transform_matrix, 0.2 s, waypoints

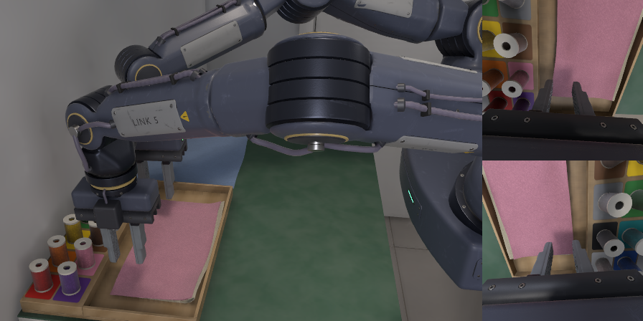R 610 58 55, -5 0 -100, 100 0 -5, 30. L 611 229 54, -5 0 -100, -100 0 5, 30. Base. Camera 365 810 570, 11 -86 -50, -99 -13 1
right matrix: 0.003 0.999 -0.052 0.610 1.000 -0.004 -0.001 0.058 -0.001 -0.052 -0.999 0.055; gripper: 0.030
left matrix: -0.002 -0.999 -0.049 0.611 -1.000 0.002 0.004 0.229 -0.004 0.049 -0.999 0.054; gripper: 0.030
base: 0.000 0.000 0.000

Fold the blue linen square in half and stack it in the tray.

right matrix: 0.003 1.000 -0.027 0.609 1.000 -0.003 0.002 0.058 0.002 -0.027 -1.000 0.065
left matrix: -0.002 -1.000 -0.031 0.611 -1.000 0.002 -0.003 0.229 0.003 0.031 -1.000 0.065; gripper: 0.033
